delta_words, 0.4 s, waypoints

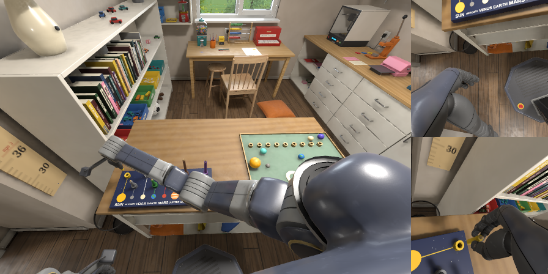R -386 599 365, 2 100 2, -77 0 64, 4, tips 15 37 125, 24 57 125, 6 56 125, -10 41 61, -21 40 55. L -260 593 -36, 32 85 -43, 50 -53 -68, 96, tips 15 12 123, 21 -106 124, 4 -106 125, -13 -107 122, -28 -104 102. Base. Head -26 48. Camera 729, 0 74 67, 100 0 0

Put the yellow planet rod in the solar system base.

R right 1 down 6 away 1 close 4t500505498i500497499m500497499r500500500l500500500 L right 0 B500500500 E500500
